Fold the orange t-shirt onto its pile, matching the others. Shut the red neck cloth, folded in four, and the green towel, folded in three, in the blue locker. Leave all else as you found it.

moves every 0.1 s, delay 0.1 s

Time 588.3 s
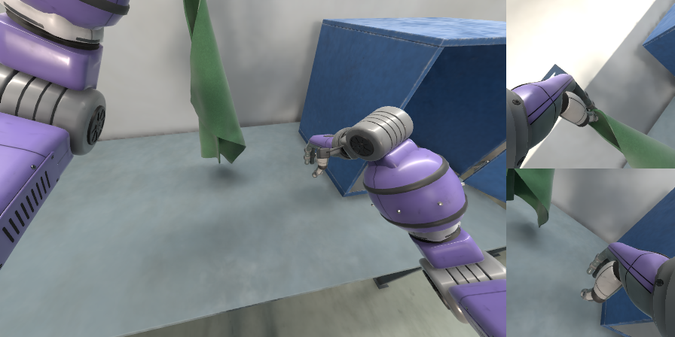C544 R545584338499600507485493599033t515522624i521571625m504571625r487571622e591581266 L475490364480581555478551417000t516463625i521449626m503451627r487453622e438523300 E500545

L500502500500501513500
L500502500500500513500
L499501500500500514500
L499501500499501514500
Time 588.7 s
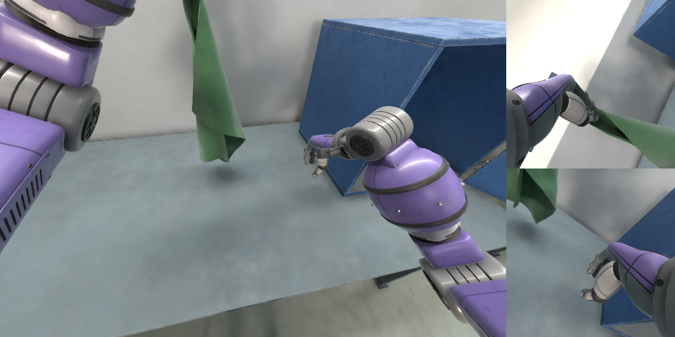C544 R545584338499600507485493599033t515522624i521571625m504571625r487571622e591581266 L474491364465575556467546417000t517463625i521448626m503451626r487453622e437521300 E500545

L499501500499501513500e495494498
L499502500500501514500m502515491
L500502500500501514500
L500502499499501513500
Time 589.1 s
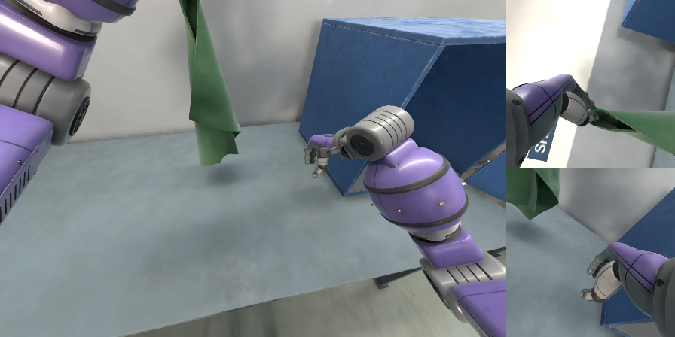C544 R545584338499600507485493599033t515522624i521571625m504571625r487571622e591581266 L473490364450566556457537418000t517463625i521448626m504452626r487453622e436518299 E500545

L499502500499501513500
L499502500500501514500
L499502500500500514500t504456474
L499502500500500514500
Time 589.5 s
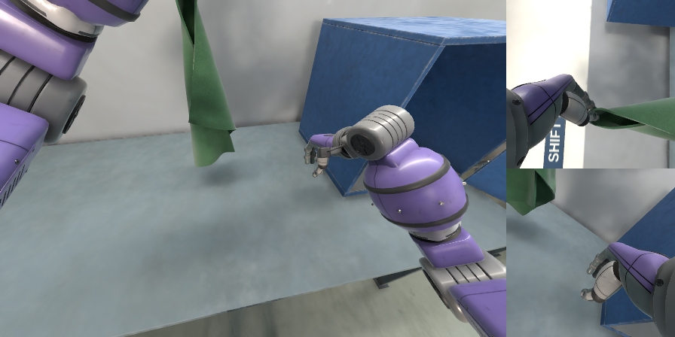C544 R545584338499600507485493599033t515522624i521571625m504571625r487571622e591581266 L472491364438555556449527418000t518462625i521448626m504452626r487453622e436517299 E500545

L499502500500501513500
L499502500499501510500i497528485
L499502500499501508500
L500501500
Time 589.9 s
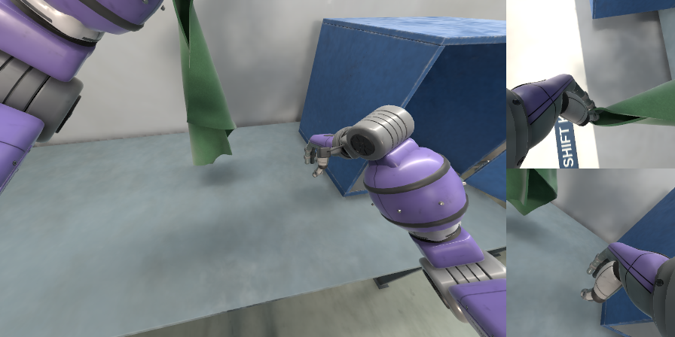C544 R545584338499600507485493599033t515522624i521571625m504571625r487571622e591581266 L471491364430543557444516418000t518462625i521448626m504453626r487453622e435516298 E500545

hold
hold
hold
hold
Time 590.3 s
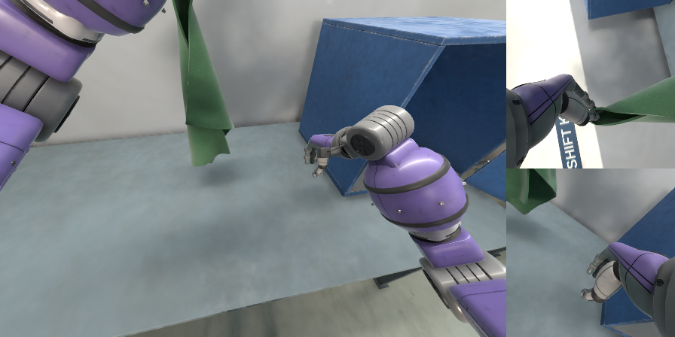C544 R545584338499600507485493599033t515522624i521571625m504571625r487571622e591581266 L471492364428540557443514419000t518462625i521447626m504454626r487453622e435516298 E500545

hold
hold
hold
hold
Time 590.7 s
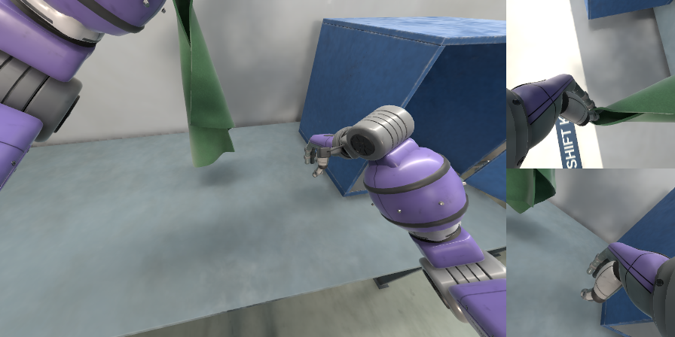C544 R545584338499600507485493599033t515522624i521571625m504571625r487571622e591581266 L471491364428541557443514419000t518462625i521447626m504454626r487453622e435516298 E500545

hold
hold
hold
hold
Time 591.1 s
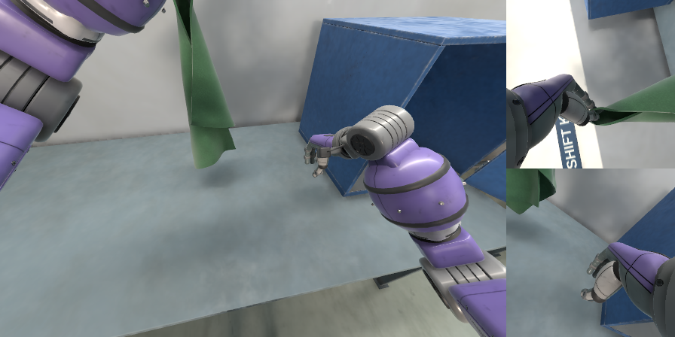C544 R545584338499600507485493599033t515522624i521571625m504571625r487571622e591581266 L471491364428541557443514419000t518462625i521447626m504454626r487453622e435516298 E500545

hold
hold
hold
hold
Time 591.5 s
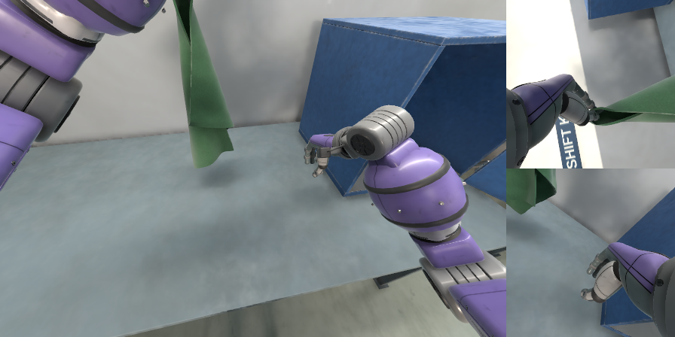C544 R545584338499600507485493599033t515522624i521571625m504571625r487571622e591581266 L471491364428541557443514419000t518462625i521447626m504454626r487453622e435516298 E500545

hold
hold
hold
hold
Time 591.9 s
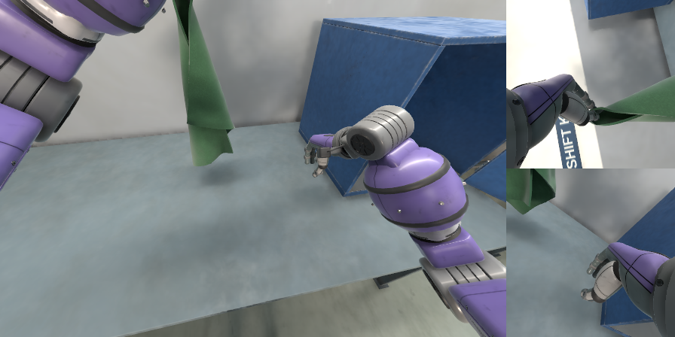C544 R545584338499600507485493599033t515522624i521571625m504571625r487571622e591581266 L471491364428541557443514419000t518462625i521447626m504454626r487453622e435516298 E500545

hold
hold
hold
hold
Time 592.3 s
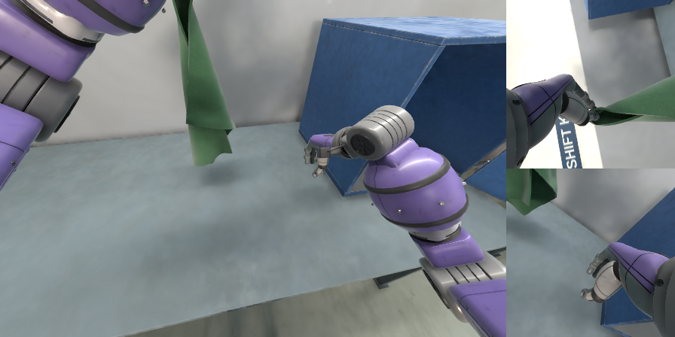C544 R545584338499600507485493599033t515522624i521571625m504571625r487571622e591581266 L471491364428541557443514419000t518462625i521447626m504454626r487453622e435516298 E500545

hold
hold
hold
hold
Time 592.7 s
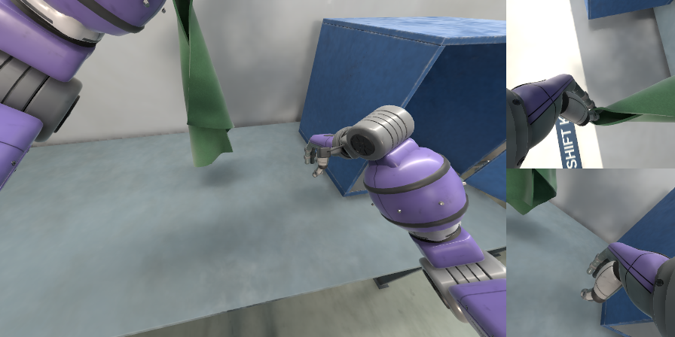C544 R545584338499600507485493599033t515522624i521571625m504571625r487571622e591581266 L471491364428541557443514419000t518462625i521447626m504454626r487453622e435516298 E500545

hold
hold
hold
hold
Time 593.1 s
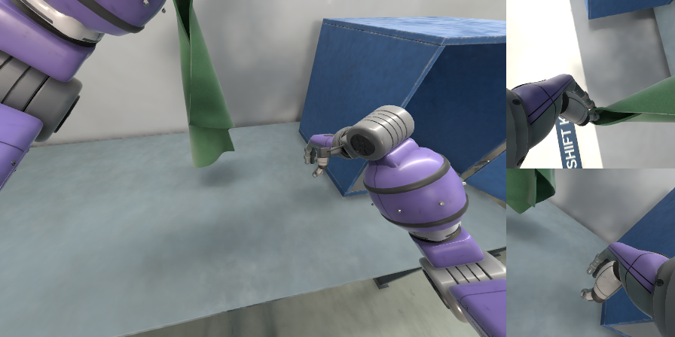C544 R545584338499600507485493599033t515522624i521571625m504571625r487571622e591581266 L471491364428541557443514419000t518462625i521447626m504454626r487453622e435516298 E500545

hold
hold
hold
hold
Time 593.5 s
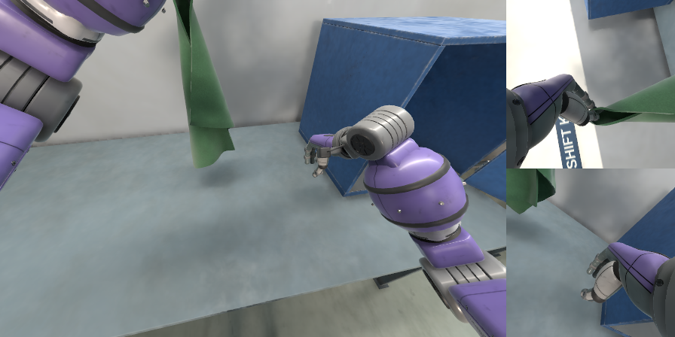C544 R545584338499600507485493599033t515522624i521571625m504571625r487571622e591581266 L471491364428541557443514419000t518462625i521447626m504454626r487453622e435516298 E500545

hold
hold
hold
hold
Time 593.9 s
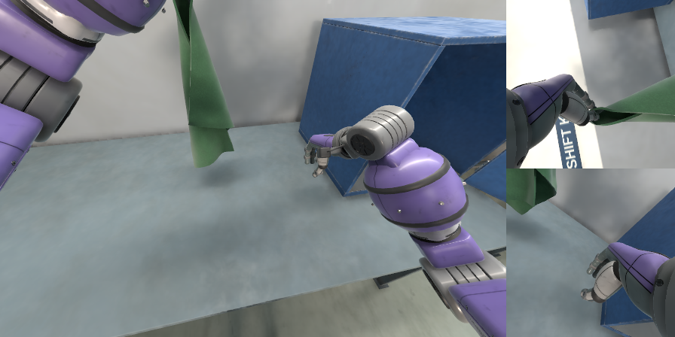C544 R545584338499600507485493599033t515522624i521571625m504571625r487571622e591581266 L471491364428541557443514419000t518462625i521447626m504454626r487453622e435516298 E500545

hold
hold
hold
hold
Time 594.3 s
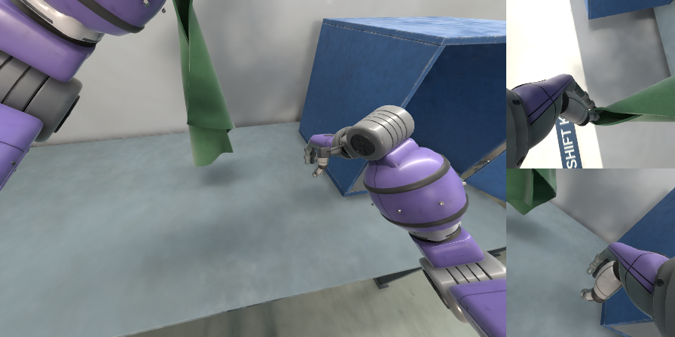C544 R545584338499600507485493599033t515522624i521571625m504571625r487571622e591581266 L471491364428541557443514419000t518462625i521447626m504454626r487453622e435516298 E500545

hold
hold
R498499500501501503500 L500500500501498501500
R495497500502503506500 L499500501501497502500
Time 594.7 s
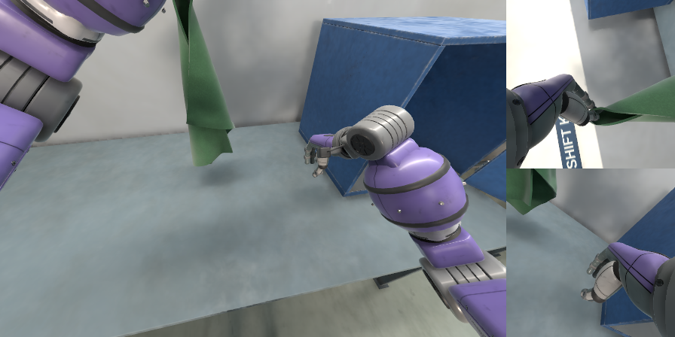C544 R545584338498600507486493599033t515522624i521571625m504571625r487571622e591581266 L471491364428540557444514419000t518462625i521447626m504454626r487453622e435516298 E500545

R492495499504505509500 L499501503501496503500
R490493499505507512500 L499501503501495504500
R488494500505507514500 L499501503501494504500
R488494500505507513500 L498501503501494504500
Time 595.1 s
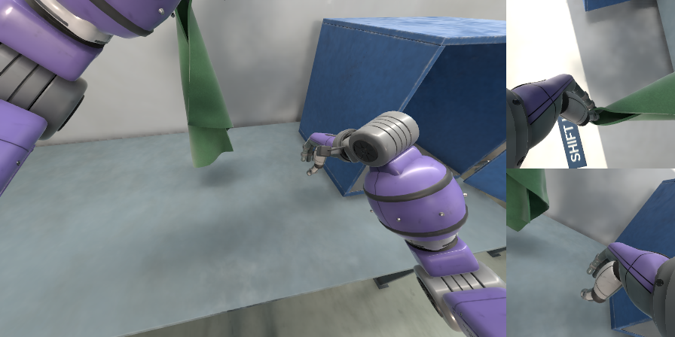C544 R540581338484598514496486599033t515522624i521571625m504571625r487571622e589584264 L470492365423536552449513415000t518462625i521448626m504454626r487453622e436515299 E500545

R488494499505507513500 L498502504502494504500
R488494499506507513500 L499502504502494504500
R489494500506507513500 L499501504501494504500
R489494499505507514500 L498501504501494504500
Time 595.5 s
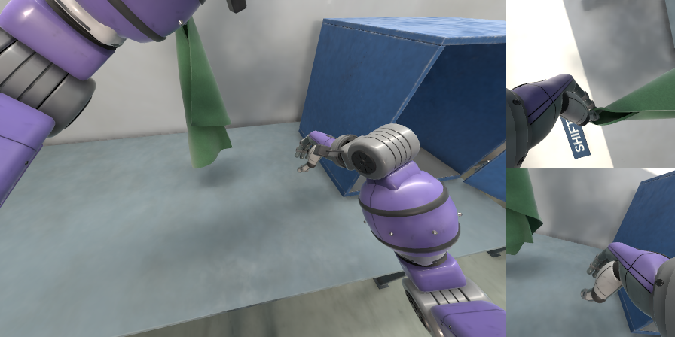C544 R534578338467591524510478597033t515522624i521571625m504571625r487571622e584590259 L470492366416530545456512411000t518462625i521448626m504454626r487453622e439514299 E500545

R488495499505507513500 L498501503501494504500
R488495499505507513500 L499501503501494504500
R488494499505507513500 L499501504501494504500
R488494499506507513500 L498502504501494504500
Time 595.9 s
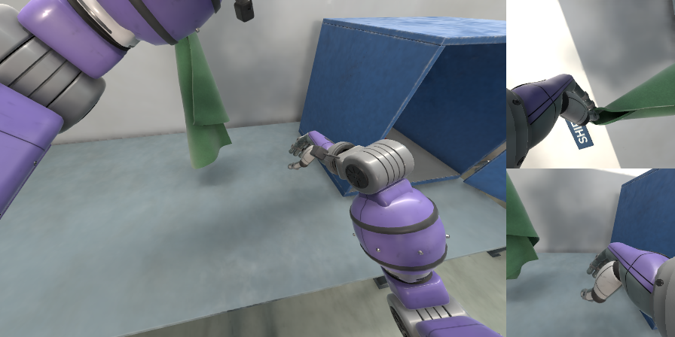C544 R529576338452581534524475594033t515522624i521571625m504571625r487571622e577595254 L468492368411524538464511407000t518462625i521448626m504454626r487453622e442513299 E500545

R487495499506508514500 L498502504501494504500
R487495499505507514500 L498501504502494504500
R487495500505507513500 L498501504502494504500
R487495500505507513500e483507486 L499502504501494504500
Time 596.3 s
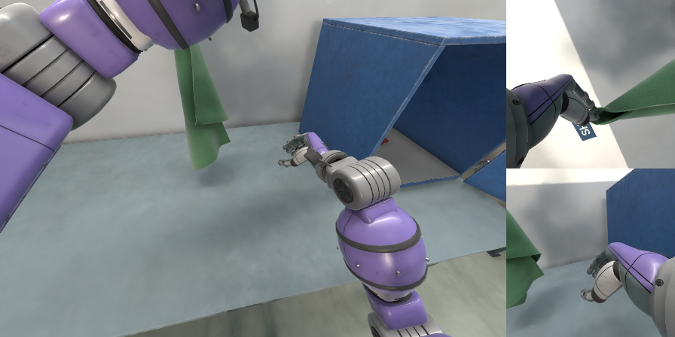C544 R523572338442567546540474588033t515522624i521571625m504571625r487571622e568601248 L467493369406518530472511405000t518462625i521448626m504454626r487453622e445513300 E500545

R487495499505507513500e490505487 L498501504501494504500
R488495499506507513500e492504488 L498501504501494504500
R486495499506507514500e489505488 L499502504501494504500
R486495499505508514500e487504489 L498501504501494504500
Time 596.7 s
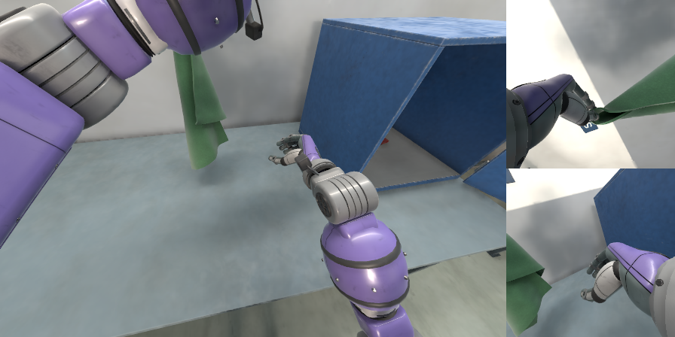C544 R517570338435550557554476581033t515522624i521571625m504571625r487571622e562604243 L466493371403512521480511403000t518462625i521448626m504454626r487453622e449513300 E500545

R487495500505507513500e486504490 L498501504501494504500
R486496499505507513500e484504489 L498501504502494504500t504455474i497529485
R486496499505507513500e483503490 L498502504502494504500
R486495500506507514500e481502490 L498501503501495504500
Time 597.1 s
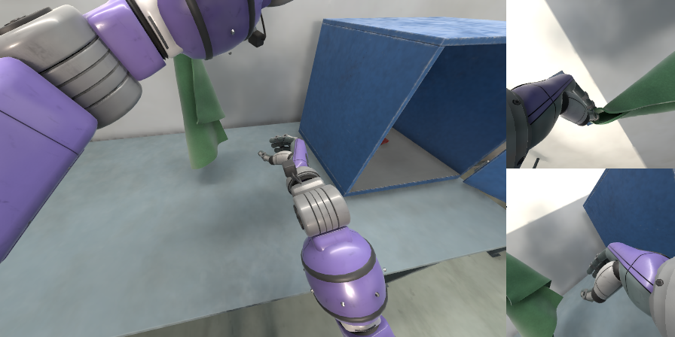C544 R511567338434533568566483573033t515522624i521571625m504571625r487571622e556605239 L465494372401506512489512401000t518462625i521447626m504454626r487453622e453513300 E500545

R486495500506507514500e480502491 L498502504501494504500t504455473i497530484
R486495499505507513500e479501492 L498501504501494504500
R486495499505507513500e478500493 L498501504501494504500
R486495500505507513500e479499494 L498501503501495504500
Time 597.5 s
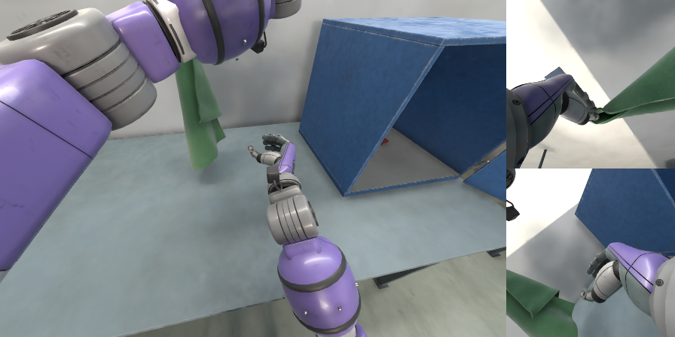C544 R505564339437514577576492564033t515522624i521571625m504571625r487571622e547606235 L464494373400500503497513401000t518462625i521448626m504454626r487453622e458513300 E500545

R489497500504506511500e482499496 L498501503501496503500
R492498500503504508500e487499497 L499501502501497502500
R496499500502502504500
hold
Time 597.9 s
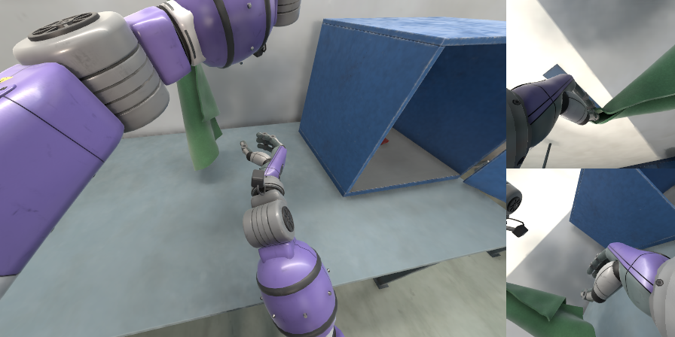C544 R501562339442500582582500558033t515522624i521571625m504571625r487571622e540606233 L464494374400496497502515401000t518462625i521448626m504454626r487453622e463513300 E500545

hold
hold
hold
hold
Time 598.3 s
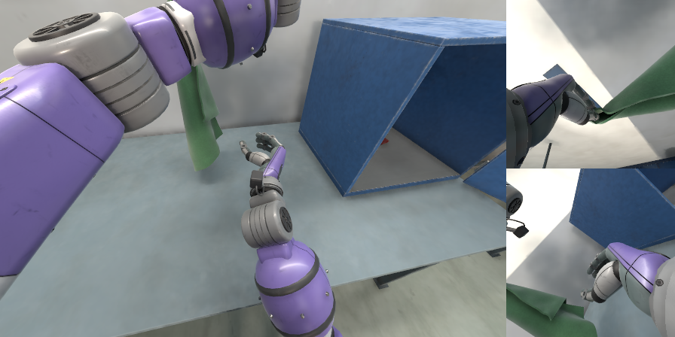C544 R501562339442500582582500558033t515522624i521571625m504571625r487571622e539606232 L464494374400496497502515401000t518462625i521448626m504454626r487453622e463513300 E500545

L500500500500499500500
hold
hold
L500499500
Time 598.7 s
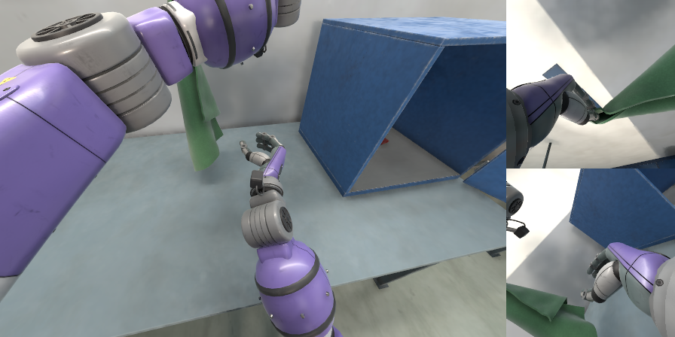C544 R501562339442500582582500558033t515522624i521571625m504571625r487571622e539606232 L464495374400496497503515401000t518462625i521448626m504454626r487453622e463513300 E500545

hold
hold
hold
hold
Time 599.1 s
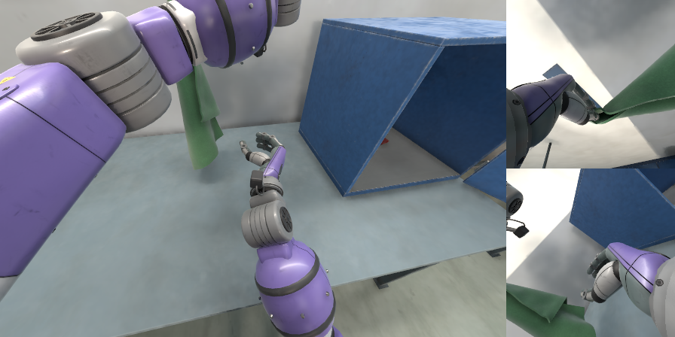C544 R501562339442500582582500558033t515522624i521571625m504571625r487571622e539606232 L464494374400496497503515401000t518462625i521448626m504454626r487453622e463513300 E500545

hold
hold
hold
hold
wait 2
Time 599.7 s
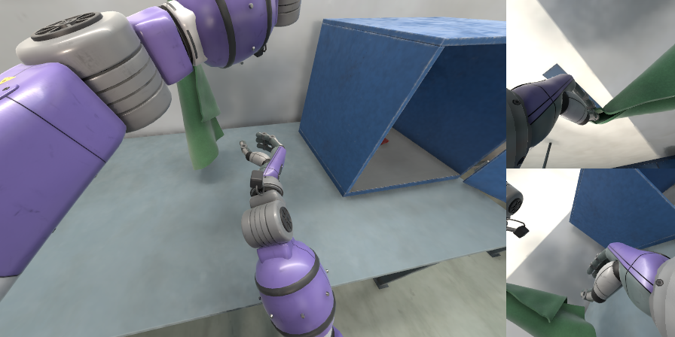C544 R501562339442500582582500558033t515522624i521571625m504571625r487571622e539606232 L464494374400496497503515401000t518462625i521448626m504454626r487453622e463513300 E500545

hold
hold
hold
hold
